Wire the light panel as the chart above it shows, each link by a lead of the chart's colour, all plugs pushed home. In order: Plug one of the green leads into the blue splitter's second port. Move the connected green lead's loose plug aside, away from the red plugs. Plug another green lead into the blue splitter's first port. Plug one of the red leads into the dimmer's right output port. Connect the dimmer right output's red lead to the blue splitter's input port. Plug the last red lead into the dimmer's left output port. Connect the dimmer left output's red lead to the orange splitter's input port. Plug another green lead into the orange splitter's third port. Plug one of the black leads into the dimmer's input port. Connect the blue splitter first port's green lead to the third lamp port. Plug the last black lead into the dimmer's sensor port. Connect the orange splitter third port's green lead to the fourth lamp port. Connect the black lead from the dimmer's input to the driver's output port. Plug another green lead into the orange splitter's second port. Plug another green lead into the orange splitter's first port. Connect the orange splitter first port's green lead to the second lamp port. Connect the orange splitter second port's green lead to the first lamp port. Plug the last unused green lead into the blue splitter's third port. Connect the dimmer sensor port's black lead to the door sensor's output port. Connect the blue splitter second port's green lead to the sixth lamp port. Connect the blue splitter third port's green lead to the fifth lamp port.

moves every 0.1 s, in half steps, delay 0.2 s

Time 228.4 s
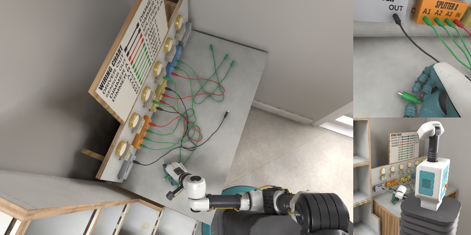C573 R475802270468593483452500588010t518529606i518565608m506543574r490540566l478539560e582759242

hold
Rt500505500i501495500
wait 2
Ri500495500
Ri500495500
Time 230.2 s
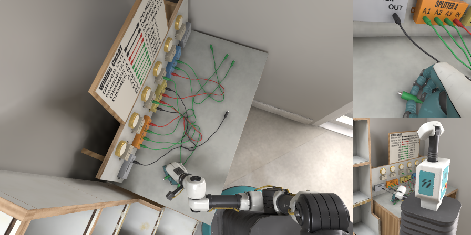C573 R475802270468593483452500588001t518534606i519557608m507544567r491540560l479540554e582759242

R499488498t501510495m500501498r499501498
R499476498t501508496i502492496m500501498l500501498
R500466500t501505498i501495498r499501499
R502450506496506500500t501503499i501496499m500501499
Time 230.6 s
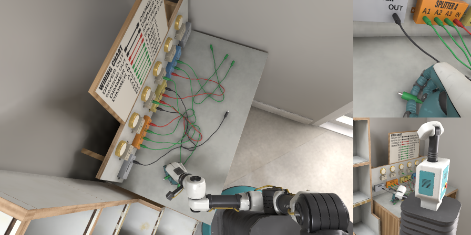C573 R475801270469593483452500588000t518535605i519556607m507544564r490541557l478541552e582759242

R505436516490514499500r500502499
R509416532488526500500t500504498
R512404549490538499500i500496497
R514400562493548500500t500505498i501495497
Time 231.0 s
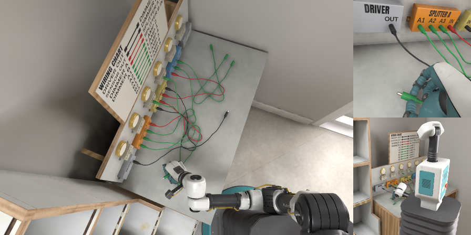C573 R476792272468593481457504590002t518534606i519557608m507545563r490543556l478542551e580759246

R514400574494556499500t501506497i501494496
R511408581496560500500t501507497i502493496
R506414584497562502500t501508496i501492495
R497422589498564504500t501509495i501491495
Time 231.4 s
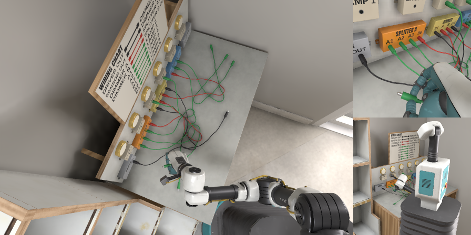C573 R478774284462592487487508599001t518535606i519557608m507545563r490543556l478542551e573757256

R490432592498560504500t501510495
R478450585494552506500t501511495i502490495
R468468572493542507500
R463486550492528505500t501507497i502493497
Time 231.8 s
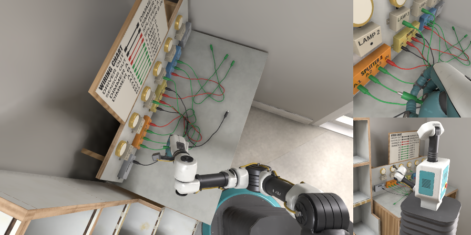C573 R477761301457590501525511596001t518535605i519556607m507545563r490543556l478542551e561750268

R467496530493518504500t501504498i501495498
R480500513t501505498
Rt500504498
hold
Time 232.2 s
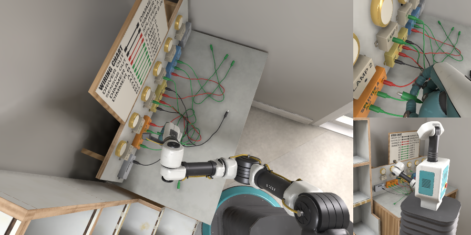C573 R470759311454589504541517590001t518535606i519557608m507545563r490543556l478542551e553746271

hold
hold
hold
hold
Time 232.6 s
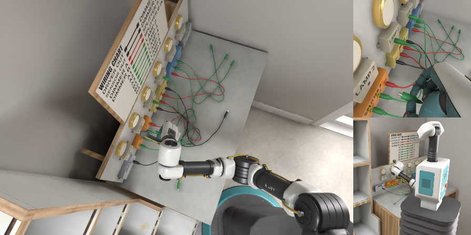C573 R470759311454589504541517590001t518535606i519557608m507545563r490543556l478542551e553746271

R480498506
R459498514500502500500
R445498521
R446498520t501505498i501494497
R461498513500502500500t501507497i501493496
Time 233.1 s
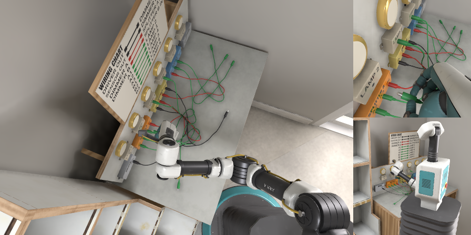C573 R465759313454589504542517589001t517535606i519557608m507545563r490543556l478542551e547744270

R477496508t501508497i501492496
R489494505t501505498i501495497
R490494504
R494490502
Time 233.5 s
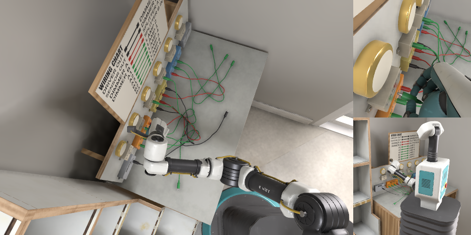C573 R458759316455589504543517589001t518535606i518556608m507545563r490543556l478542551e541741268

R496486500
R497484499
R497488499t501507497i501493496
hold
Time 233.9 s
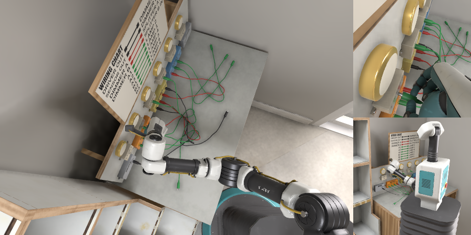C573 R457758316455589504543517589001t517535606i518556608m507545563r490543556l478542551e540740268

Rt502509496i502491495
Rt502510495i502490494
R496494498t503516491i503485490m500500501r500500501l500500501
R493492500t504521487i505481486
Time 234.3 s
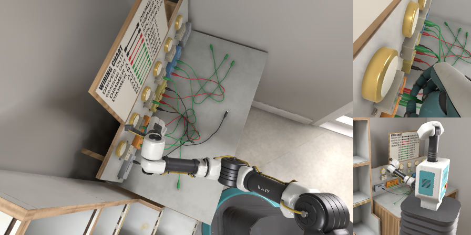C573 R457758316455589504543517589001t517535606i519556608m507545563r490543556l478542551e540740268

R488492500i505480486
R486492504t504522486i505479485r500500499
R484494505m500500499l500500499
R482494505t504521487
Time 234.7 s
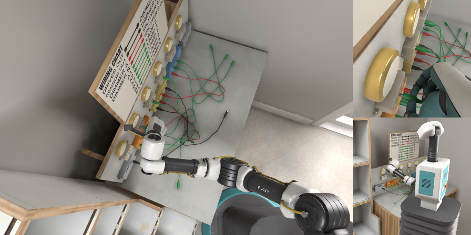C573 R456757316455589504543517589000t517536606i518557608m507545563r490543557l478542552e538739268

R482494505
hold
hold
hold
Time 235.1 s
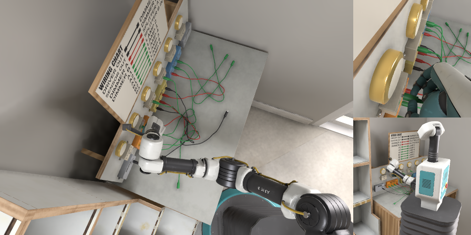C573 R455757317455589504543517589000t515536606i518557609m507545563r490543556l478542551e537738268

R494494499t505516491i504483489
R498494497t502506498i501494497
Rt500499500i500501500
R498494497t500496501i500503500
Rt500494501i500505500
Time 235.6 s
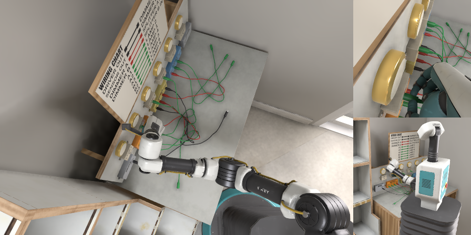C573 R454757317455589505543517589000t515536606i518557609m507545562r490543556l478542551e537738268

Rt501493502i499506499m500499505r500498504l501498503
Rt502498500m500498507r500499504l500499503
R505494497t502499499i500503499m500499508r500498507l501498506
R506488498t501500499m500500506l500500504
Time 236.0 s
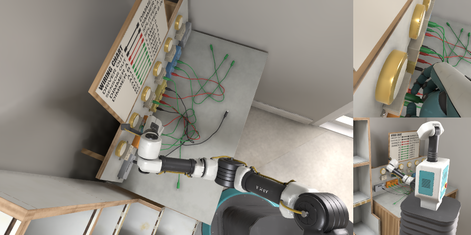C573 R454757317455589504543517589009t516530607i518563609m507544565r490542558l478541552e537738268

R509482499m500500505r500500504
R512472500r500500502l500500502
R517468494500498500500r500500502
R529474475502492499500
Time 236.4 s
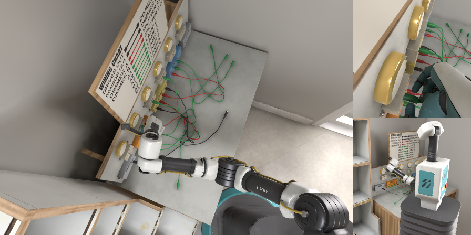C573 R455755317454589504543517589010t517530606i518565608m507544573r490541564l478540557e537738268

R542488450502482496500r500500502l501500501
R558498423504466491500
R569500407506450487500
R576502400506434484500l500499501
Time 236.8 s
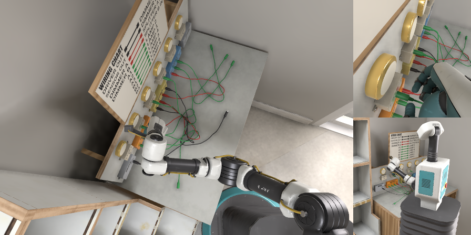C573 R460752311455590502536516592010t517530606i518565608m507543574r490541566l479540558e544743268

R574502401508426483500
R570506408508424483500
R564514414509424480500
R561528424508424479500
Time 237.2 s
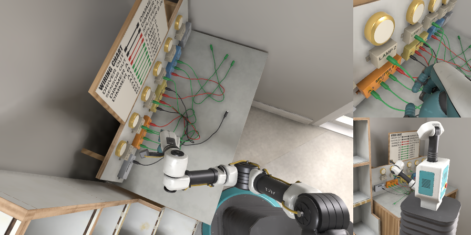C573 R474753293466594491498509600010t517529606i518565608m507543574r490541566l479539560e560751265

R555542434508424476500
R547560444507424477500
R538572452504424481500
R526580460501422487500
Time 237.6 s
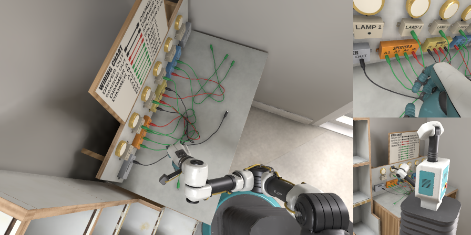C573 R486759280486598484452507588010t517529606i518565608m507543574r490541566l479539560e573755262

R519582467497422495500
R511584472493424507500
R505586478486428516500
R497582483481442522500
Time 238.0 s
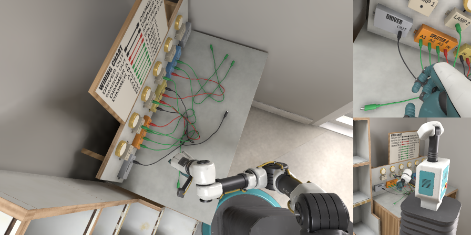C573 R491775273503598482417512554010t517529606i518565608m507543574r490541566l479539560e588752270

R489572490476458522500
R485556495478476521500
R487538499482490516500
R491518501488498510500
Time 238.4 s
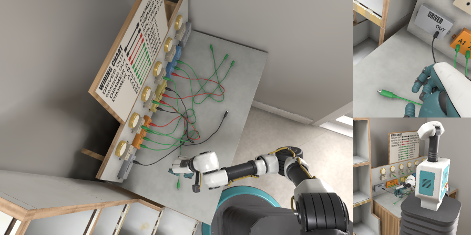C573 R491789269499596471402505520010t517529606i518565608m507543574r490541566l479539560e596746280

hold
hold
hold
R495506482500496500500
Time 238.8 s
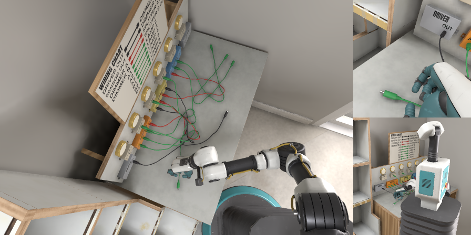C573 R489793269494593464402500517010t517529606i518565608m507543574r490541566l479539560e597745282

R490514466500492500500
R486520452500490500500
R486520455501492502500
R491522468
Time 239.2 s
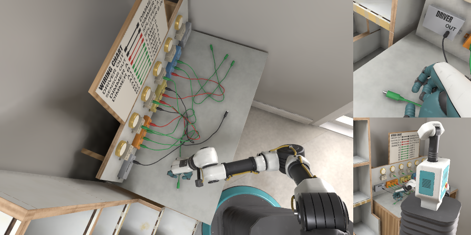C573 R488795266495593464401500514010t517529606i518565608m507543574r490541566l479539560e595749276

R496522486502498499500
R499520498
R500516500
R500510500
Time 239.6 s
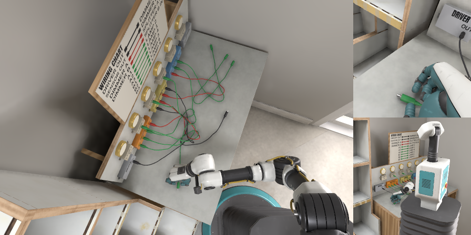C573 R487800261496593464401500512010t517529606i518565608m507543574r490541566l479539560e593752269

R501506497
hold
Rt500505500i500495500
hold
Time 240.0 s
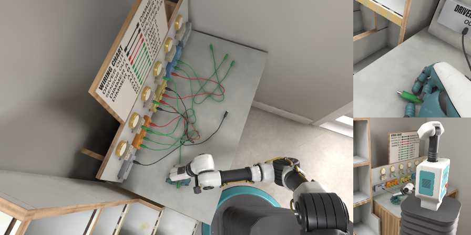C573 R487802261496593465401500511010t517530606i518565608m507543574r490541566l479539560e593753269

Ri500495500
R499500498500500500500i500495500
Ri500495500
Ri500498500
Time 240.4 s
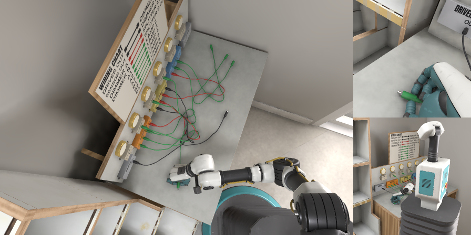C573 R487802261496593465401500511003t517534606i518560608m507543574r490541566l479539560e593753269

Rt500501499i500498499r500500499l500500499
Rt501504497i501495497m500500497r500500497l501500497
Rt501507496i501493495
Rt501505497i501494497m500500497r500500497l501501497
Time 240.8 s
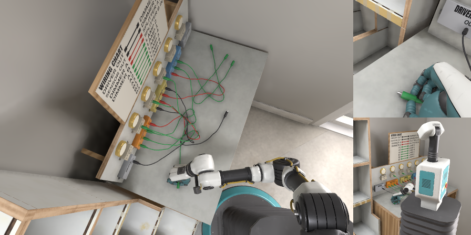C573 R487802261496593464401500511002t517534606i518558608m507543574r490541566l478539559e593753269

Rt501504499i501496499m500500497r500500497l501501497
Rt500503500m500500497r500500497
Rm500500497r500500497l500500498
Rt500504498m500500497r500500497l500500498
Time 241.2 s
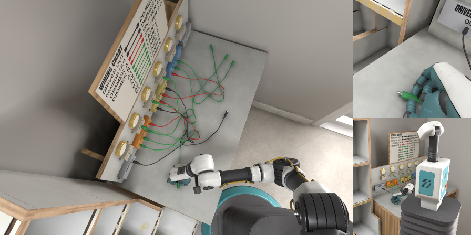C573 R487802261496593464401500511001t518535605i519557607m507544570r490540562l479540555e593753269

R499496498t501507497i501493497m500500497l500500498
R499492498t501508496i501492496m500500497r500501497l500501498
R499482498t501507497i501493496m500500497
R501472497t500504498i500496498m500501498l500501499
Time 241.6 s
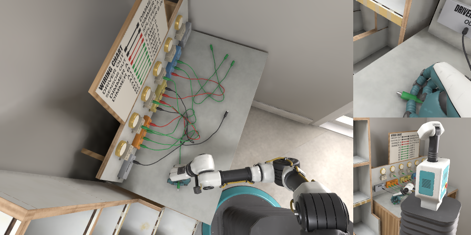C573 R487802261496593465401500511000t518535606i519557608m507544566r491540559l479540553e593752269

R499462498502506499500m500501498r499501499l500501499
R496454500502516496500m500501499
R487444506503532493500r499501499
R480436513502544492500
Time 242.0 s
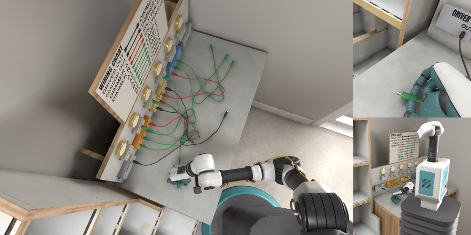C573 R487796261496594465401501515001t517535606i518557608m507545563r490542557l478542551e593752270

R473434517500554493500r500501499
R469438522497560495500t501505498i501494497
R466442524496562498500t501507497i501493496
R465446527494562499500t501508497i501492496
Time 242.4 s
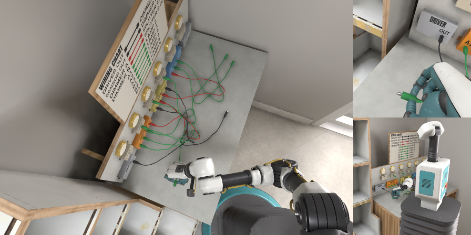C573 R483786264490594467409505541001t517535606i518557608m507545563r490542556l478542551e588755265

R465450527493562500500t501509496i502491495
R465454527493562500500t501510495
R465456527491564501500
R465458527491564501500t502511495i502489494
